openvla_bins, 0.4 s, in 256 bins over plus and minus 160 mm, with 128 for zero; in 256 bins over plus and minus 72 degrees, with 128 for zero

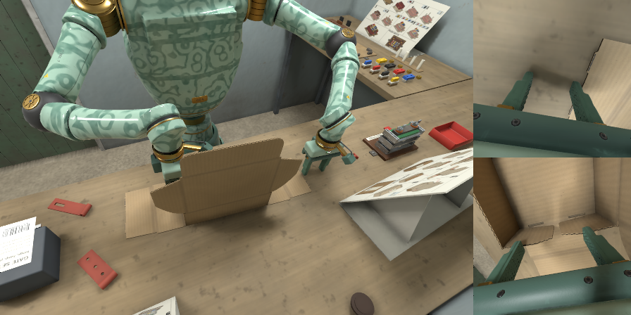R -162 70 652, -6 66 75, 30 73 -61, 88. L 258 39 807, -6 68 73, -95 19 -26, 56. Base. Camera 624, 6 -67 -74

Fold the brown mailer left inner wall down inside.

128 128 128 128 128 128 205 120 125 121 128 128 128 130 128 128 128
